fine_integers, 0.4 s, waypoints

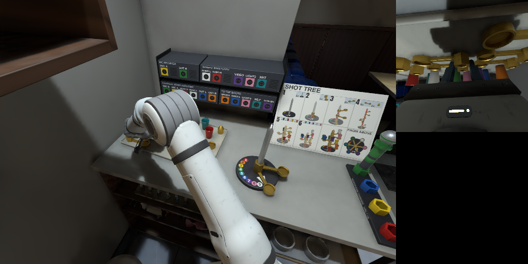R 707 252 35, 59 -34 -73, 49 87 0, 33. Base. Head -6 39. Camera 9 141 621, 77 -8 -63, -11 -99 0
70684,25195,3469,6078,23277,-2434,3315,0,0,0,-1085,6849

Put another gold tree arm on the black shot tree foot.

70099,23556,10944,5504,23392,-2192,40,-10,0,-2,-1090,6849
